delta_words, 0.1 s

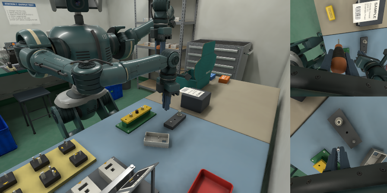R 87 339 602, -2 100 0, 41 1 -91, 8. L 68 147 766, 0 100 0, 49 0 -87, 29. Base. Camera 413, 0 43 90, 100 1 0

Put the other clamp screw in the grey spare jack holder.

R right 31 down 9 near 17 cw 3 close 8 L right 0 close 29 B500500500
